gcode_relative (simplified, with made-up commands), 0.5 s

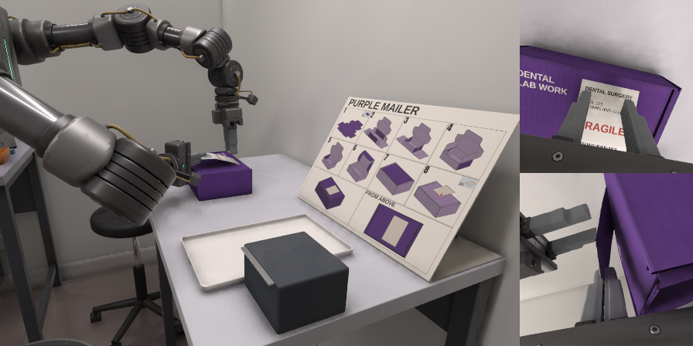R 555 2 99, 78 62 -3, -4 0 -100, 0. L 645 8 114, 5 0 -100, -3 -100 0, 36. Base. Camera 339 -894 330, 39 87 -29, 92 -40 0

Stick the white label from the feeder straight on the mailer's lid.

T1 G91 G1 X-0.1 Y-0.3 Z-3.3 A-0.1 B-1.0 C0.0 S0.0
T2 G91 G1 X0.1 Y-0.2 Z-21.6
